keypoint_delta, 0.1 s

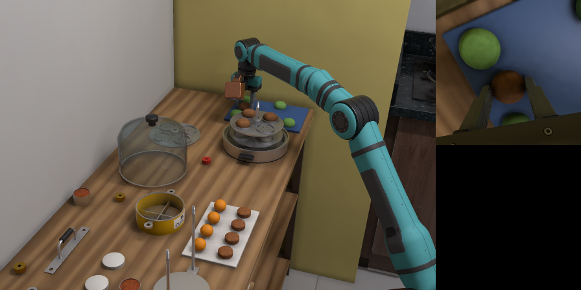R 133 988 2012, 0 100 0, 90 0 -43, 46. Camera 1019, 1 50 86, 100 -3 0

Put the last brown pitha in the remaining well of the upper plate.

R500485499505500497497500501
